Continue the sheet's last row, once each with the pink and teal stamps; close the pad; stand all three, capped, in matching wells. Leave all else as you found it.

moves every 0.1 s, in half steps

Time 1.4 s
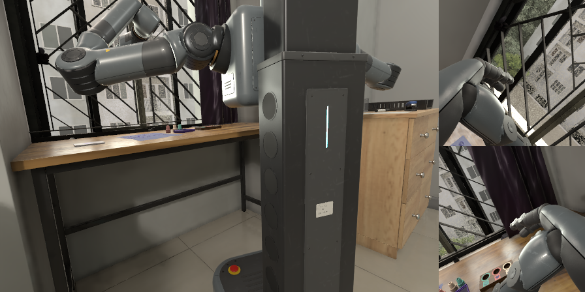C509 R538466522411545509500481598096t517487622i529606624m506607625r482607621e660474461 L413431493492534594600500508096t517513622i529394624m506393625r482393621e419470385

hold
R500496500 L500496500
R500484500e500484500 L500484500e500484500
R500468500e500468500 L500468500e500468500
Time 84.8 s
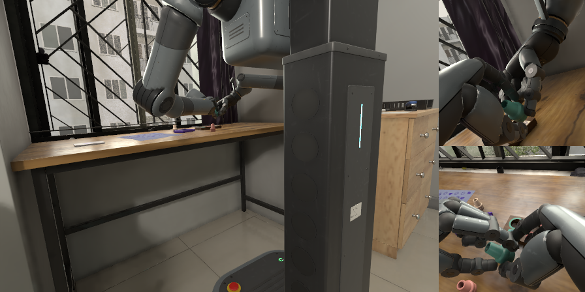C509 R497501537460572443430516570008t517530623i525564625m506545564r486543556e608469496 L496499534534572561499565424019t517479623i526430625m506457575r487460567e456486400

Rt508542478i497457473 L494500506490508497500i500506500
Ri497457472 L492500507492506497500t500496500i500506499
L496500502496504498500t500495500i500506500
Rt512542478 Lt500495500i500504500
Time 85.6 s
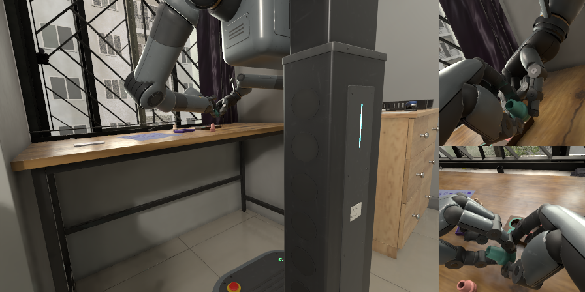C509 R497501537460572443430516570007t514530623i525563624m506545564r486543556e608469496 L495500534537574556497561421007t514471623i525437625m506456573r487460565e449480404

Lt508458478m500500497r500500497
Lt511459478i496542472m500500497r500500497
Rt514545476i497461475 Lt508480489i498526482m500500497r500500497
Rt506533481i498476484 L500500498t507485493i499513492m500500497r500500497
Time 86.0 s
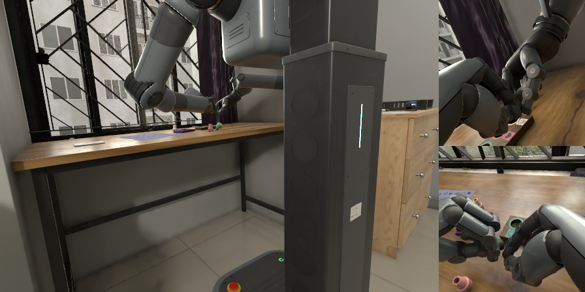C509 R497501538460572443430516570000t516542619i524547618m506545564r486543556e608469496 L495500534537574556497561421000t513447614i523462613m506456570r487460561e449480404

Rt507533481i498476484 Lt503518510i501480512m500500505r500500505
Rt502495504i501512507m500499511r500497510 Lt503516509i501483511r500500506
Rt504487508i501516510 Lt504519508i501487508
Rt504489508 Lt504515506i501491506
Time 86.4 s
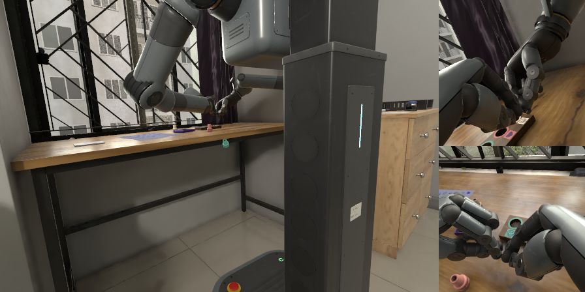C509 R498501538460572443430516570000t513549619i523543619m506543573r487540565e608469496 L494500534537574556497561421000t513452619i523457620m506456575r487460566e449480403

Rt504493505i501511507r500500503 Lt504514505i500492505
Rt504492504i500509506 Lt504512504
Rt504493503i501508505 Lt503509503
Rt504496501i501507503m500500499r500500499 Lt503507503
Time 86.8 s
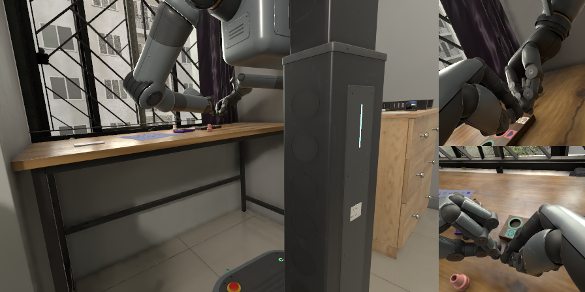C509 R498501538460572443430516570000t512548621i523542621m506544574r487540567e609468496 L494500534537574556497561421000t512455620i523459621m506456575r487460566e449480403

Rt504497501m500500497r500500497 Li501490504
Rt503497501 Lt502506503i501489505
R496500496m500500497r500500497
Rt502497501i501508504m500500497r500501498
